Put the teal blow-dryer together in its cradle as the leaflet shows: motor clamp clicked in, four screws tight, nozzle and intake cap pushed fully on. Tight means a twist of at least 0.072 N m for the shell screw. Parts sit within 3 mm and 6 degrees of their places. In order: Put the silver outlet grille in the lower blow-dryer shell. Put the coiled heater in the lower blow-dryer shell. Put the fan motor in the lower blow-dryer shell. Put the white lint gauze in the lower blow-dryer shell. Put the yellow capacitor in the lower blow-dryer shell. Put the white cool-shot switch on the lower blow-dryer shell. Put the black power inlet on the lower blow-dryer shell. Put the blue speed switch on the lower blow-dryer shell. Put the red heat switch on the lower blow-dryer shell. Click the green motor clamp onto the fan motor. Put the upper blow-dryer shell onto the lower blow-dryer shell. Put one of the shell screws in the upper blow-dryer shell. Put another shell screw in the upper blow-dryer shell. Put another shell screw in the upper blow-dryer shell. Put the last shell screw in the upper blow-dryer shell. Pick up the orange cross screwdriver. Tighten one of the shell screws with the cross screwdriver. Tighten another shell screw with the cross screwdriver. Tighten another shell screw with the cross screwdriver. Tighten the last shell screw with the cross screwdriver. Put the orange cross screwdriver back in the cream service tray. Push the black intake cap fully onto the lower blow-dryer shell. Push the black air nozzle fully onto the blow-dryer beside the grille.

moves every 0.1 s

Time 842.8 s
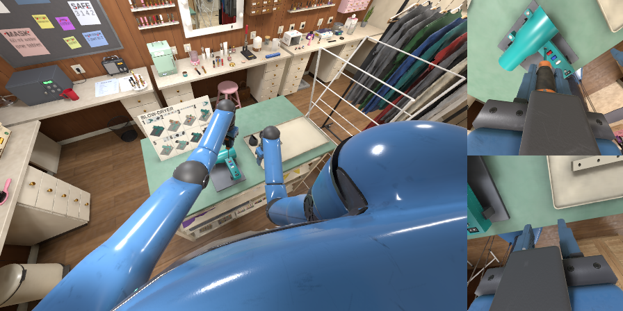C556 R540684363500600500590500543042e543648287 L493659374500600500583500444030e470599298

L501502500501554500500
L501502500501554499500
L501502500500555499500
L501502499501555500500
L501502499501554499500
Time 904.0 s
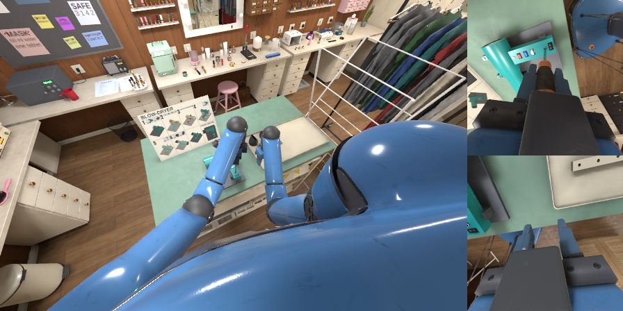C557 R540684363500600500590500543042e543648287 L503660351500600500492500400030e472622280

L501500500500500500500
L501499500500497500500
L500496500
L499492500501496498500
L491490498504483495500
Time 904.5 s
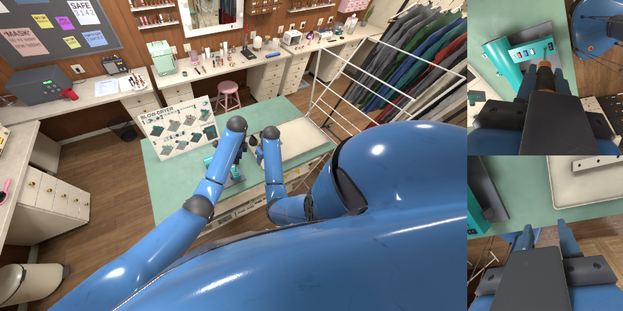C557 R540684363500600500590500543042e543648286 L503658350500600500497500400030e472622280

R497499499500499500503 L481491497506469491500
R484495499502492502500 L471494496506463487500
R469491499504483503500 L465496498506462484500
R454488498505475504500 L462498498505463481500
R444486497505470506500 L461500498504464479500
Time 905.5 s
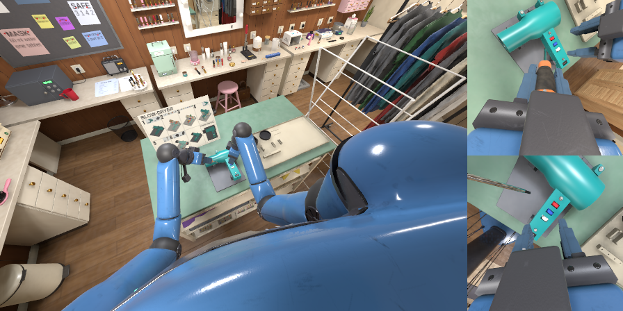C557 R495672361481598505525500597045e534646290 L466657349546579541589463472030e444644252

R439483495503467506500 L465509501494472469500
R440484495502467506500 L466511501493474468500
R441484495502467505500 L467512502491476466500
R441483495502467505500 L468512503489479465500
R444484495502468504500 L470512503490482467500
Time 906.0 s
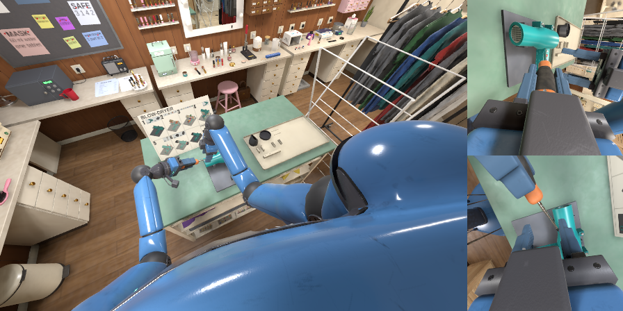C557 R461663358472596493462495592045e519639301 L448663350564551557550415519030e438647242

R453487496501472503500 L476511503497489476500
R464489497500479502500 L482509503504497487500
R481493498500489501500 L491504502504500495500
R495497499500497501500
hold
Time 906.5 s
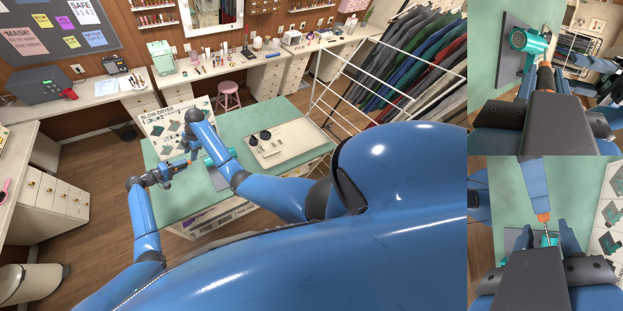C557 R446659356473595485435493575045e509632307 L440667351570534563525406523030e435646242

R502499500 L502499499
hold
hold
hold
R499500500 L499501499
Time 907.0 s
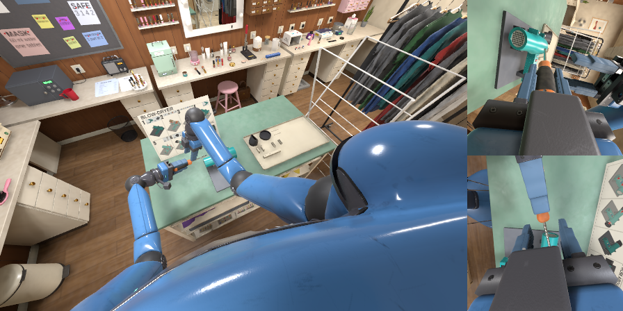C557 R445659356472595485435493576045e509632307 L440667351570534563525406523030e435647242

hold
hold
hold
R499506497498499498500
R497514496496498496500 L500499500
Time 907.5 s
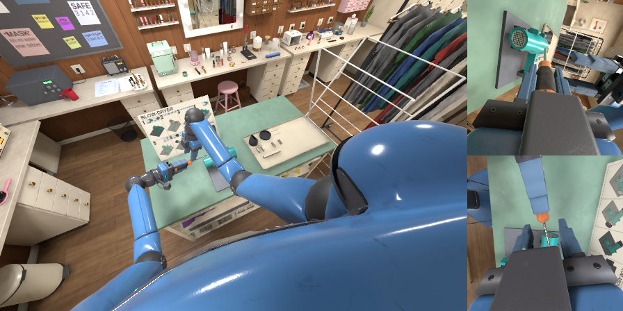C557 R445660356473595484434495575045e508632308 L439668350570534563525406523030e434647242

R496518496497498496500
R496519496
R496520495499500499500
R496518495
R498510497
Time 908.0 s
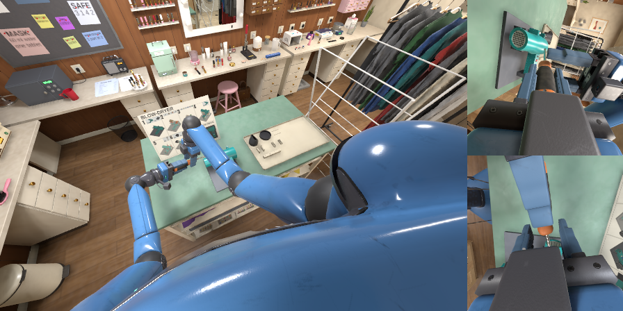C557 R443670353478595479433500574045e507631307 L439667350570534563525406523030e435647242

hold
R500500500
R500500500500500500460
R500500500500500500460
R500499500500500500460
hold
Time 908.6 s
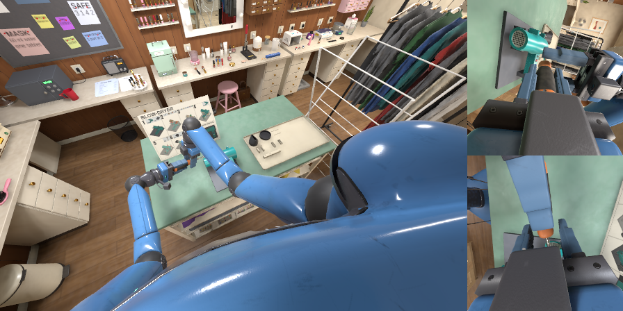C557 R443671353478595480433500574045e507632306 L439668350570534563525406523030e435647242

hold
R500500499501500500469
hold
hold
hold
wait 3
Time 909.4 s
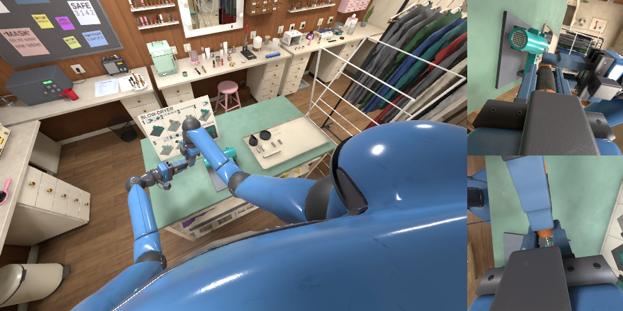C557 R443671353478595480433500574027e507632306 L439668350570534563526406522030e435647242

L500499500500499500516
hold
hold
R500500500
hold
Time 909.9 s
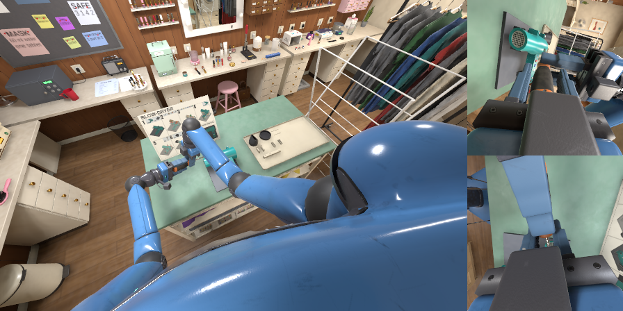C557 R442672353478596480433500574027e507632306 L439667351569534564525406523046e435647242

hold
R508501502 L495498495
R522504505500501499500 L485492485
R537509509501503498500 L476487477
R550512512502503497500 L470485472
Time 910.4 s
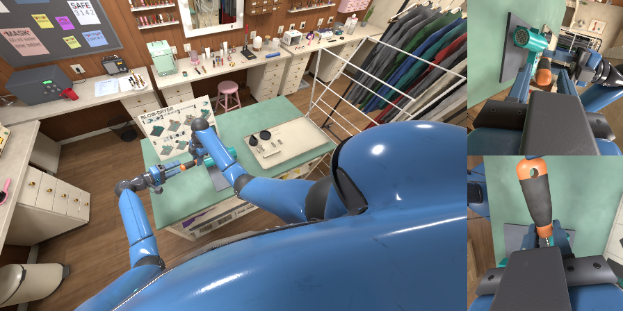C557 R455675356479596482435500576027e513635305 L431664343569534564525406523046e434647239

R557513513502503497500 L471489472498502503500
R558514514502504497500 L475498475494503509500
R558514515502504496500 L480506480490504514500
R558514515502504496500 L484510484488505517500
R558515515502504496500 L486512487488505518500
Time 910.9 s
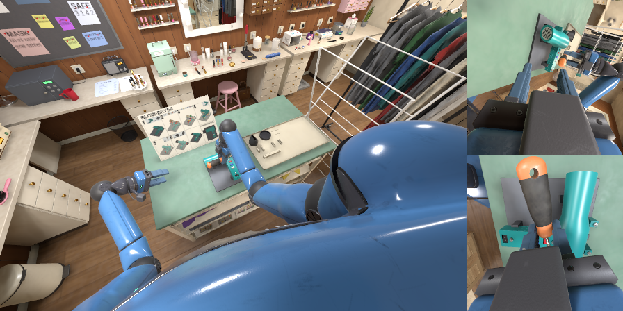C557 R487682365484598487441501581027e527641301 L419665331562558553547418534046e431647238

R559514515503504496500 L487513487488505518500
R558514514503503496500 L487512487488505518500
R558514514502503496500 L487511486488505518500
R558513515502504496500 L486512486488504518500
R559513515503504496500 L486511487488504518500
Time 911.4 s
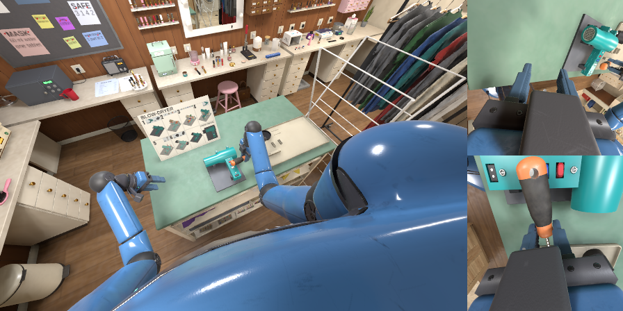C557 R519690373489599492447501585027e537643299 L411672324541586532574449544046e430646242

R559514515503504496500 L486510487488504518500
R558514514502504496500 L485510486489504518500
R558514515502504496500 L485510486490504519500
R559513515503504496500 L485510487490504519500
R558513515503503496500 L486509488491504517500
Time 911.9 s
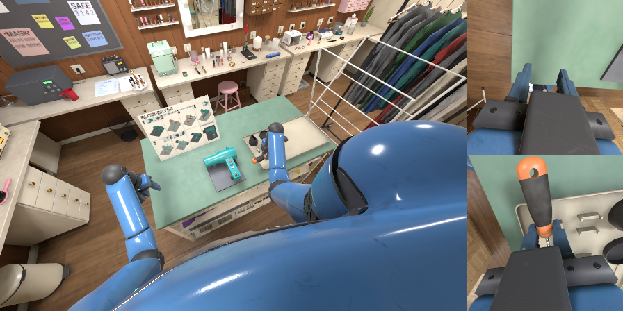C557 R552698381495600497453501588027e546642302 L403677317510599511589487544046e433646244

R557515515503503496500 L488507490493503514500
R550516513502503496500 L492504493495502510500
R538518510502503497500
R523518507 L499500499499500501500
R509515503
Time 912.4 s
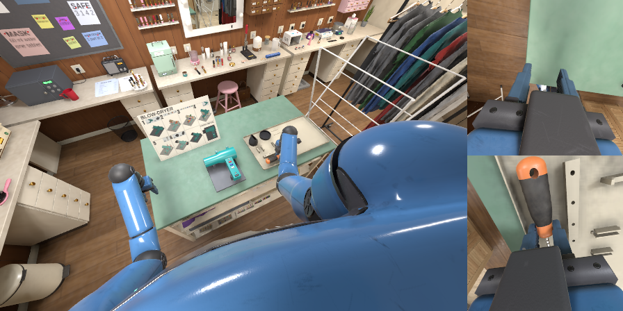C557 R572708386499600500457500590027e554638309 L400679314498600504590500543046e434646243

R501509501 L500500500
hold
hold
hold
hold
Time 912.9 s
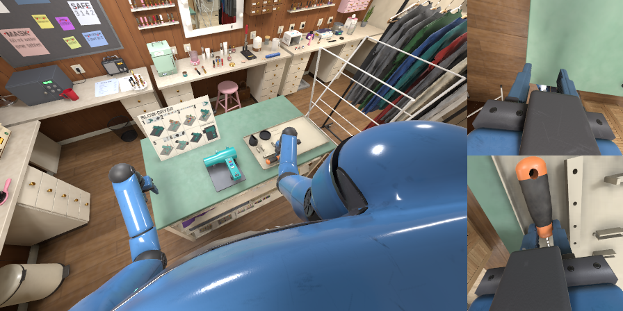C557 R573710386500600500457500590026e554638310 L400679314498600504590500543046e434646244

hold
R500501500500500500510
R500501500500500500507
hold
hold
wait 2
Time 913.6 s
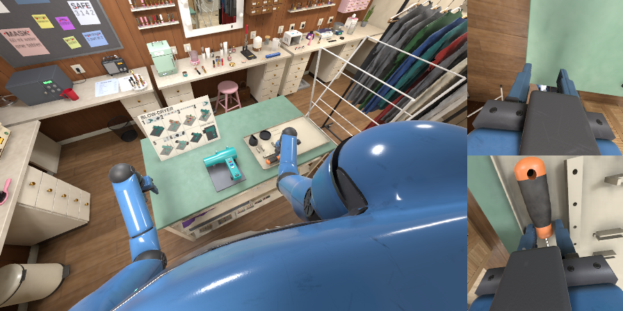C557 R573710386500600500457500590033e554638310 L400679314498600504590500543046e434646243

R500492500
R500479500
R495471497500507500500
R486471490500520500500
R478476484500530500500
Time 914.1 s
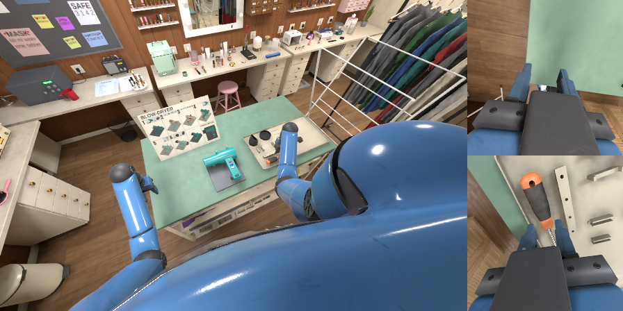C557 R569698384500600501476499597033e553640306 L400679314498600504590500543046e434646243

R474481481500535500500
R473485480499537500500
R473488480499539501500
R473489480500539501500
R472489480499538500500
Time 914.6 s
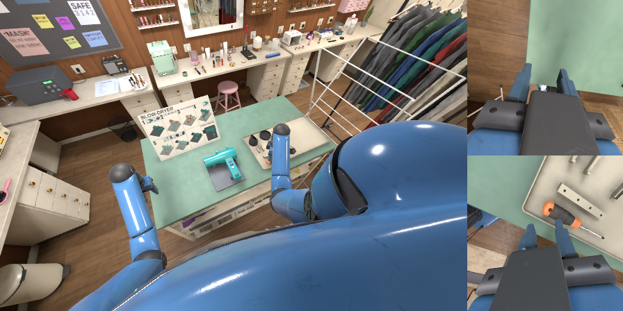C557 R554690373500600501546499589033e547645295 L400679314498600504590500543046e434646244

R473488480499538500500
R473488480500538501500
R476490482500533501500
R481492486500527501500
R488495491500518501500
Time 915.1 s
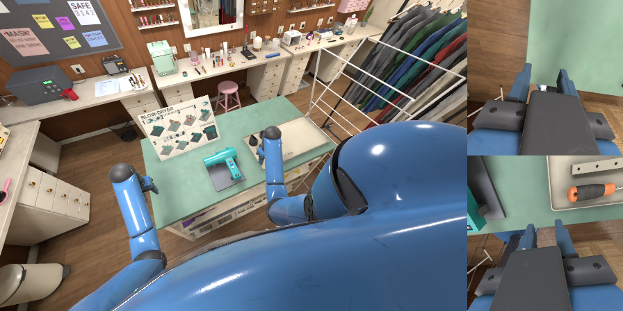C557 R541684364500600501589500546033e544648287 L400679314498600504590500543046e435646244

R495498497
R499500499499501500500
R500500500
hold
B500498500
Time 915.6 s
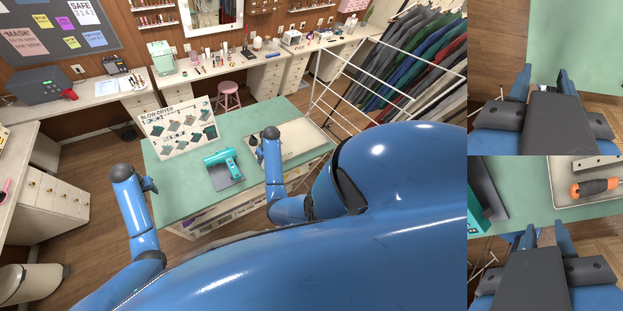C557 R541684363500600500590500543033e543648286 L400679314498600504590500543046e434646243

B502493500
B504485501
B507476501
B509467501
B510460501
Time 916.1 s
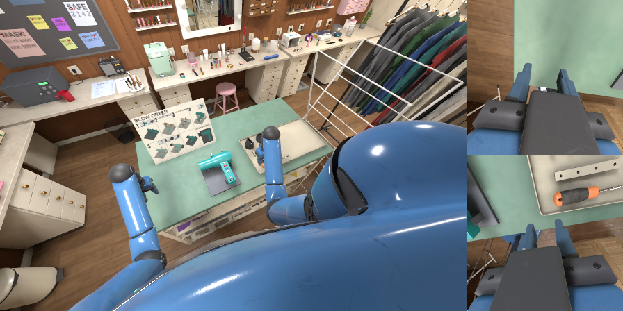C556 R541684363500600501590500543033e542648285 L401679315498600505590500543046e434646243

B512454501
B514449501
B515444501
B515440501
B516437502
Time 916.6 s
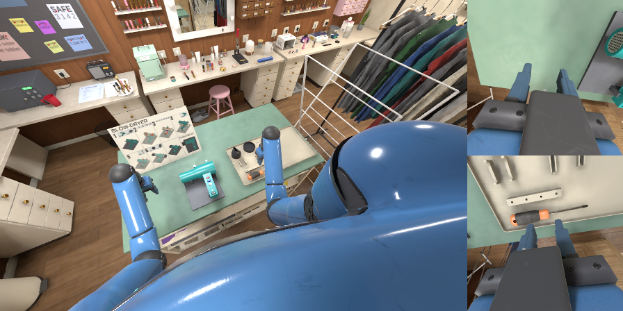C556 R541684363500600500590500543033e544648286 L401679314498600504590500543046e435646244

B517435502
B518434501
B517434501
B517435502
B516438502
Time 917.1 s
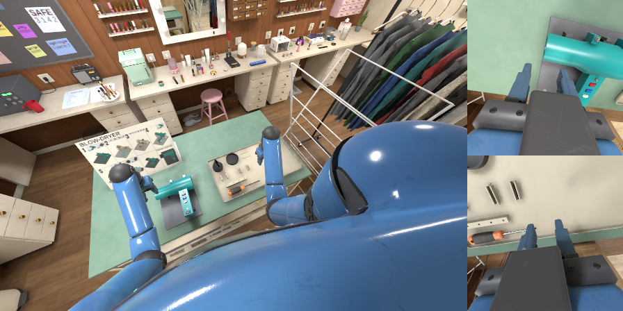C557 R540684363500600500590500543033e540648283 L400679314498600504590500543046e431646241

B515442501
B514446501
B513451501
B511457501
B510464501
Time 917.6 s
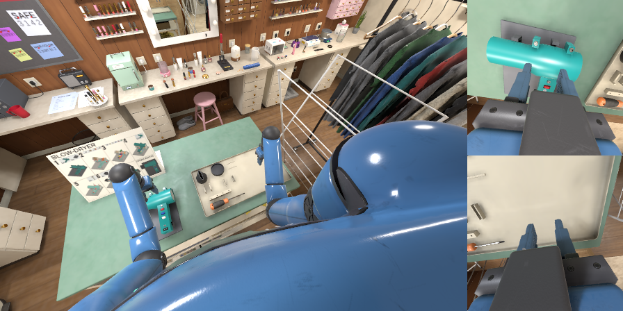C557 R540684363500600500590500543033e541648284 L400679314498600504590500543046e432646242

B508471501
B505480500
B503488500
hold
hold
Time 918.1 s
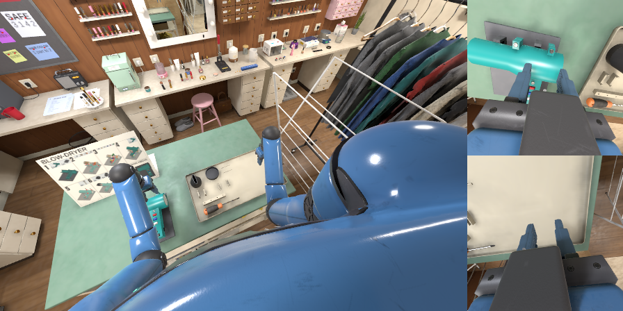C557 R540684363500600500590500543033e543648286 L400679314498600504590500543046e434646243

hold
hold
hold
hold
hold
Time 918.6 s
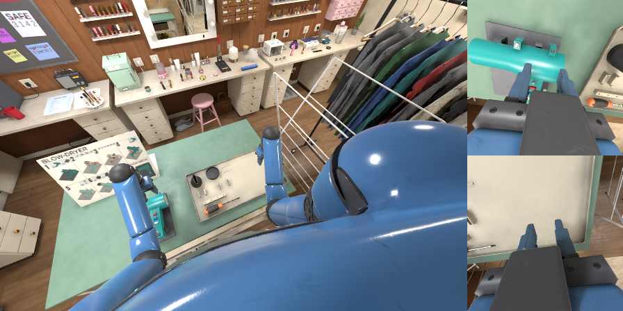C557 R540684363500600500590500543033e543648286 L400679314498600504590500543046e434646243

hold
hold
L501500501500500500540
L513503508500502500540
L527506517500504500540
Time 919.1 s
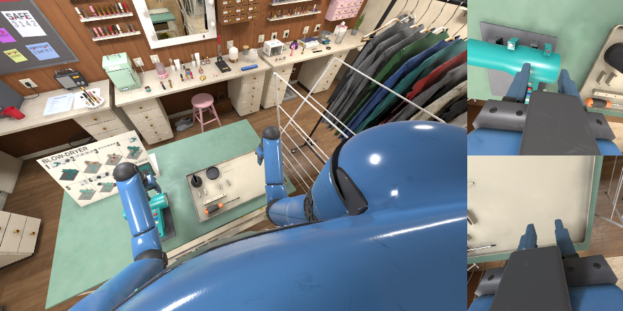C556 R541684363500600500590500543033e544648286 L405680317498600504591500541057e435646244

L539509525499506500540
L547511530499507500530
L550512532499508499500
L550512533499508499500
L550512532500508499500
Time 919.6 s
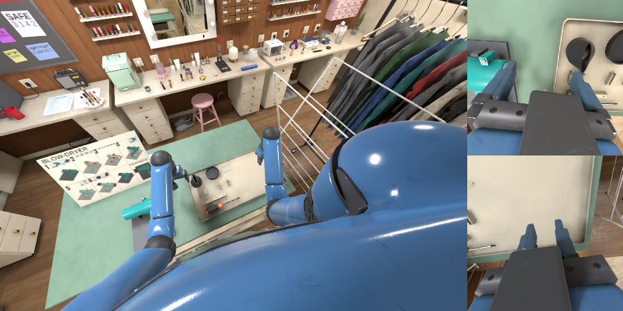C557 R541684363500600500590500543033e543648286 L430687334499600502596501527094e441643254

L551512532500508499500
L551512533500508500500
L551512533500508500500
L550513532499508499500
L547514531499507499500
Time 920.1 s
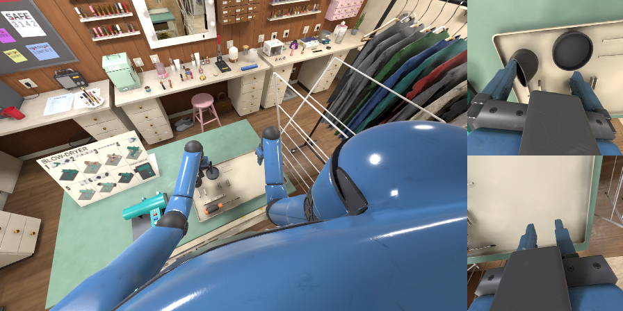C557 R540684363500600500590500543033e543648286 L461695354499600500599501511094e452631274

L537515524500505499500
L525515516501504499500
L512510508
hold
hold
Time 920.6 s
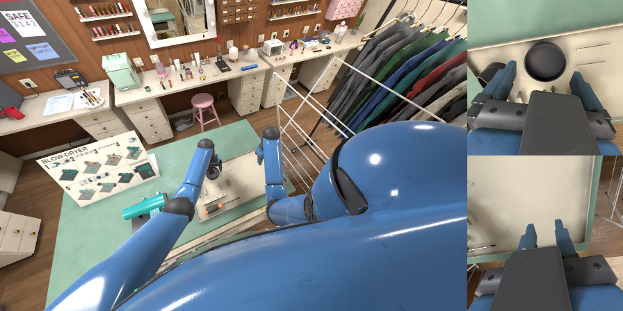C557 R541684363500600500590500543033e543648286 L468699358500600500600500508094e456626280

hold
hold
hold
L501500501
L501500501
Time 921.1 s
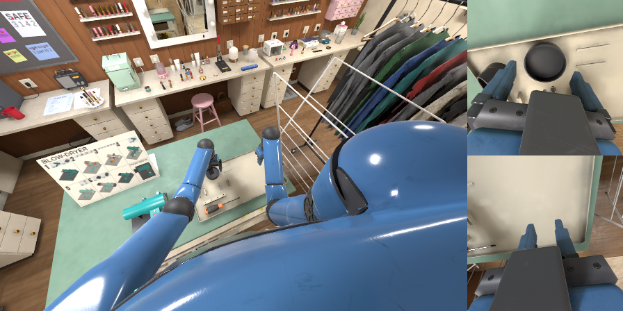C557 R540684363500600500590500543033e543648286 L468700358500600500600500508094e455626280

hold
hold
L500509500
L500519499
L500522499
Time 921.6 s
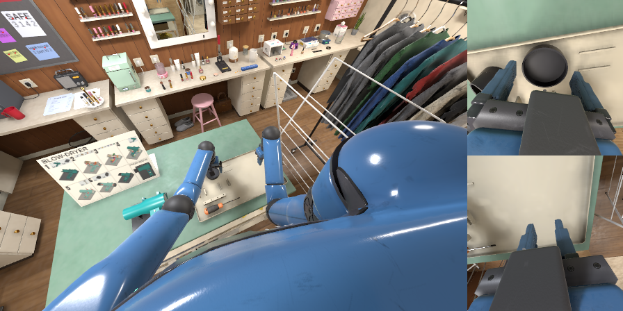C557 R541684363500600500590500543033e543648286 L468705358500600500600500508094e456625282

L500519500
L500511500
hold
hold
L500500499500500500460
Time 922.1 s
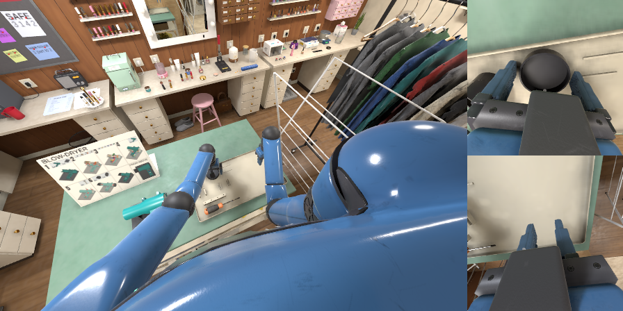C557 R541684363500600500590500543033e543648286 L468709358500600500600500508094e456623284

L500500499500500500460
L500499500500500500460
hold
hold
L500500500500500500460
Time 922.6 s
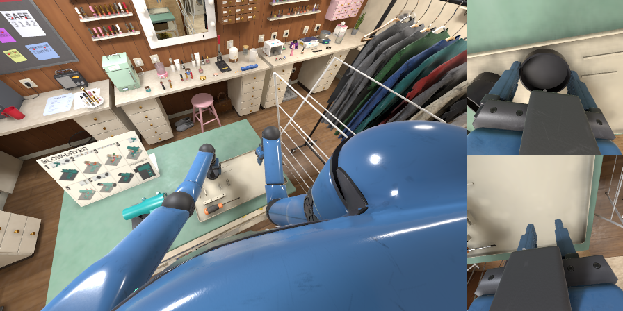C557 R541684363500600500590500543033e543648286 L468709358500600500600500508080e456623284

L500500500500500500490
L500500500500500500490
L500500500500500500490
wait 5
R490499498500504502540 L500487500
R480498496499509505540 L500473499500500498500
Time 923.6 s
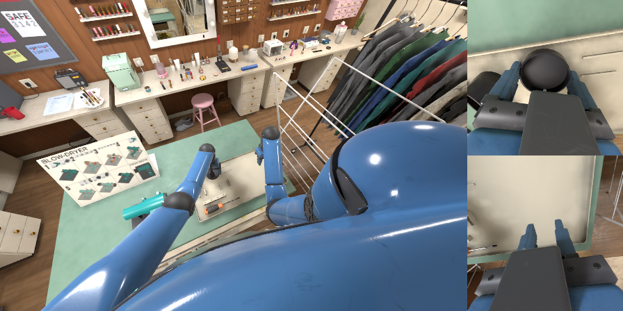C557 R537684362498600500592502539033e542648286 L468705358500600501600500508080e455626281

R471498494498514508540 L497469496502498492500
R465497493498517511540 L493470493504496486500
R462497492495518513540 L491474491504496482500
R461496492492519515529 L491479491504496480500
R461496493489520516500 L491484492505495480500
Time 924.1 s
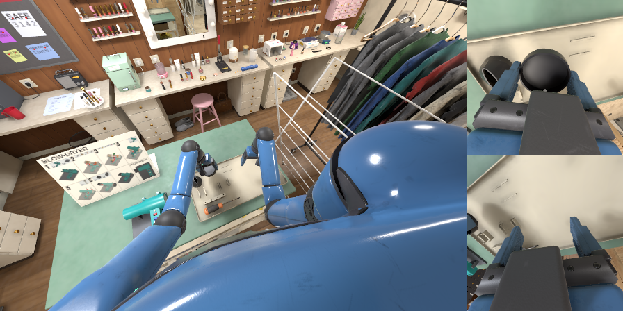C556 R520683359477597496597523509089e542648286 L465692355526596508596473513080e448635271

R461496492485519517500 L491486492505495480500
R461496491482518517500 L491486492505495480500
R462495491479518516500 L490487492505495480500
R462494491475516514500 L490488491505496480500
R462493490473514512500 L490488491505496481500
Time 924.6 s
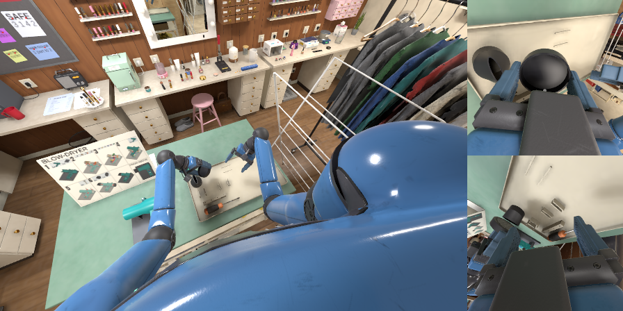C557 R498680354446581476582544463094e540647290 L459684350558579521577439516080e439641259

R462493490472511510500 L490488492505495481500
R463493490471508509500 L489488492505495480500
R464493490471505508500 L489488492505495480500
R465493491472504507500 L489489492505495481500
R464493492475507507500 L489489492505496481500
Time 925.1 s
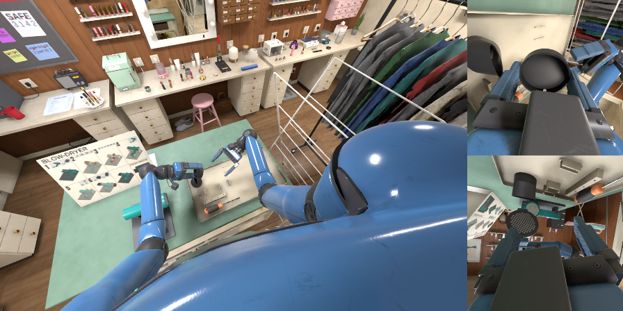C557 R478677348431550448569525432094e536642301 L454678346580550534548413515080e434644251

R463493493479511507500 L489489492505496481500
R464493494481515507500 L490491493504496484500
R465493496482516506500 L493495494503497489500
R470495497485514505500 L497498497502498494500
R477496498489511505500
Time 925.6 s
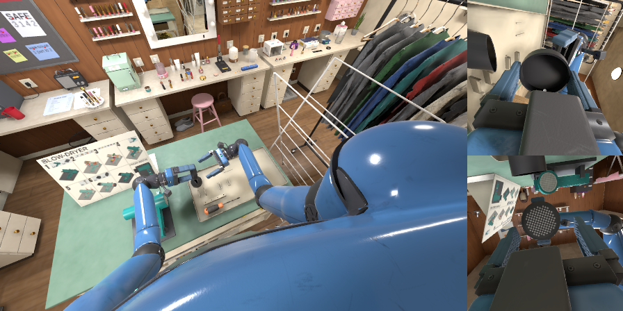C557 R458673345414522454548503412094e533643298 L449674343587526542523403511080e433645247

R488498499494507503500 L500500500
R497500500
hold
hold
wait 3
R501499500 L500499499
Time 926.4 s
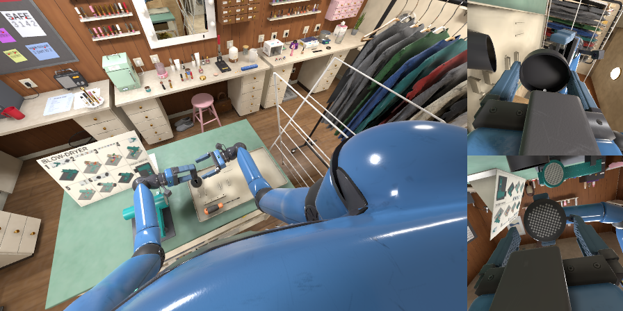C557 R455673345411518458542500409094e533644296 L449674342587526542523403511080e433645247

hold
hold
hold
R491502495501499500500
R482504491
